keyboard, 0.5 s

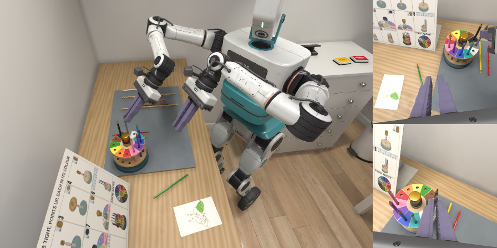R -224 601 622, -59 74 -34, -49 1 87, 7. L -19 554 534, -50 83 -27, -48 0 88, 13. Base. Camera 1640, 1 71 70, 100 -2 0

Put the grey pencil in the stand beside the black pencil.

R> f7 x7
